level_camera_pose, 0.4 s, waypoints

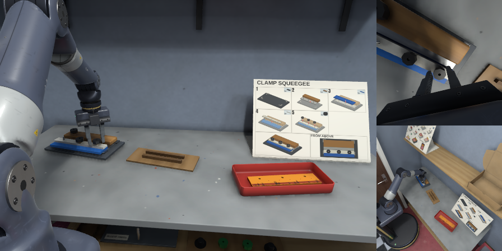R -341 402 822, 0 100 0, 87 0 49, 36. Base. Camera 458, 0 38 92, 100 -1 0
R415601455500600500587500549036 B500500500

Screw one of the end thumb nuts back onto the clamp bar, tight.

R415601455500600500544500590036
